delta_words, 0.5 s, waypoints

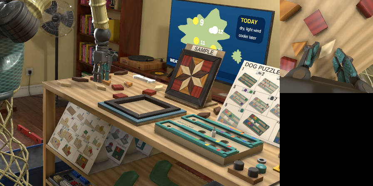R -170 526 2030, 1 100 0, -47 0 -88, 53. Base. Camera 1486, 2 28 96, 100 -7 0

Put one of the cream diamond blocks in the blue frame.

R down 33 near 1 ccw 1 B500500500
